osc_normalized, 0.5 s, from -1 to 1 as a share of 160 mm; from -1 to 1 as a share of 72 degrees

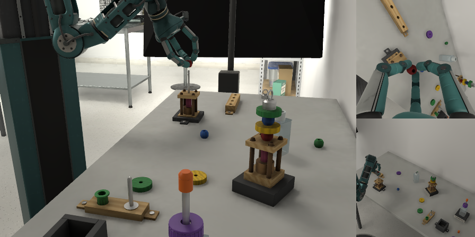R 308 308 185, 50 32 -81, 81 -51 30, 17, tips 0 -19 152, 9 5 147, -18 10 152. Base. Camera 1097 -422 372, -72 62 -33, 66 75 -1

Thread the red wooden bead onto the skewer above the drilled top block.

[-0.002, 0.013, -0.042, 0.000, 0.000, 0.000, 0.97, 0.000, 0.000, 0.000, 0.000, 0.000, 0.000, 0.000, 0.000, 0.000, 0.000, 0.000, 0.000]
